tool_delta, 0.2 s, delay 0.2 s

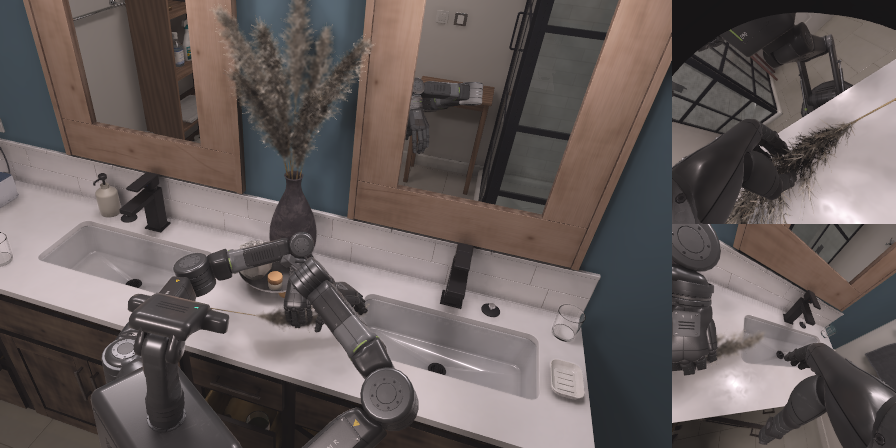R 54 923 893, 0 100 0, 74 0 68, 96, tips 15 -12 123, 21 106 124, 4 106 125, -13 107 122, -28 104 102. L -53 1083 1033, 11 99 6, 14 -8 99, 18, tips 15 -28 124, 20 -61 125, 4 -60 126, -13 -58 122, -28 -57 109. Camera 1182, 3 58 81, 100 -6 0

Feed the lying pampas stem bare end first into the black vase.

R500500500500500500500 L513508400482475489485t499489497i500506498m500503499r500502499l500500500
